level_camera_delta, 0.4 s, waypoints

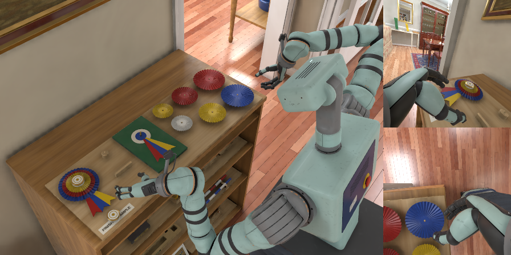R 264 951 1134, -86 51 7, 51 86 -3, 38, tips 13 14 104, 18 65 106, 4 64 105. L -178 963 678, -55 53 64, 76 0 65, 66, tips 13 0 104, 18 -78 105, 3 -79 105. Base. Camera 1073, 0 73 68, 100 -1 0

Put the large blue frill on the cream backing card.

R508502505498508497499t500500500i500500500m500500500 L500500500500500500499i500500500m500500500 B500500500
